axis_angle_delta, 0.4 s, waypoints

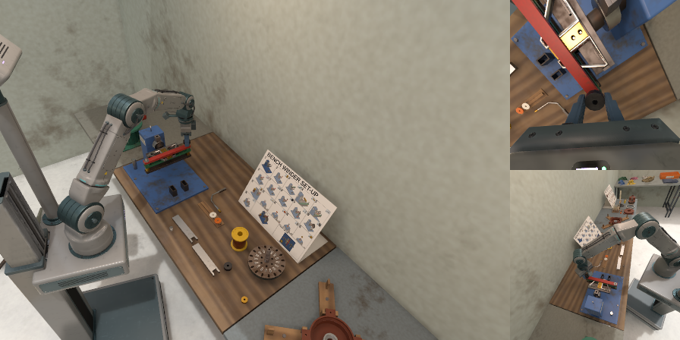R 494 408 1027, 0 0 -100, 18 98 0, 34. Base. Camera 311 -853 2033, 30 67 -68, 94 -33 9

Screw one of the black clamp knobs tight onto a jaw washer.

position: 0.0 0.0 0.0; rotation: 0.00 0.00 -1.00 49.3; gripper: 2.9
base: 0.0 0.0 0.0
